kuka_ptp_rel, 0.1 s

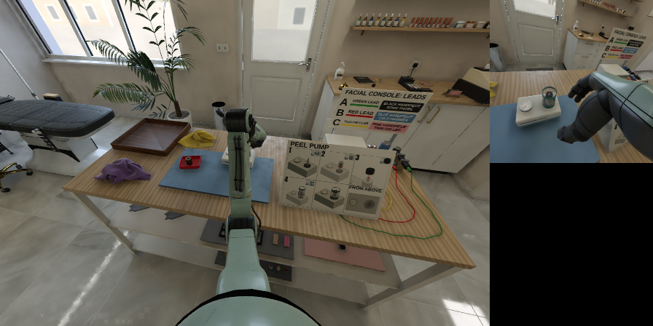R joints -5 44 108 -18 -112 46, 744 27 233, 27 26 -93, 70 -72 0, 75, tips 19 9 149, 31 103 150, 8 103 150, -13 48 79. Torso joints 553. Camera 114 4 691, 75 3 -66, 4 -100 0

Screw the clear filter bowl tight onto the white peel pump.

END
